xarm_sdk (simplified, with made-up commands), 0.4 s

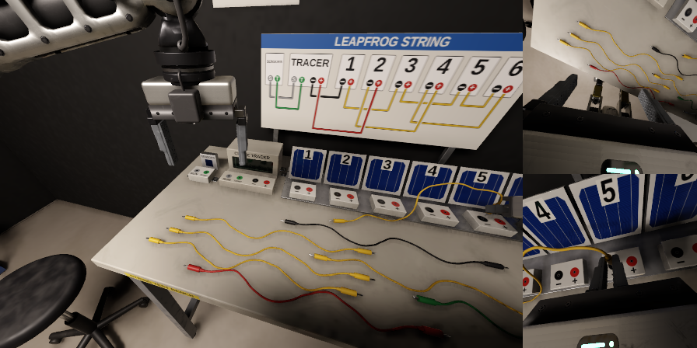R 453 -623 76, 68 -18 -71, -25 -97 0, 11. L 393 93 276, 0 0 -100, 0 -100 0, 110. Base. Head 0 37. Camera 127 0 439, 80 0 -60, 0 -100 0
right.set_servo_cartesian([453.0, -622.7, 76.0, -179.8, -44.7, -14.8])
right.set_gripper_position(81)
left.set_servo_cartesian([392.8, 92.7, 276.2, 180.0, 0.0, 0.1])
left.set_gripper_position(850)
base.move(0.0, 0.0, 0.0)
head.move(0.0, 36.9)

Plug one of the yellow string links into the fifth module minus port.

right.set_servo_cartesian([451.6, -622.8, 71.8, -179.7, -45.2, -14.9])
right.set_gripper_position(2)
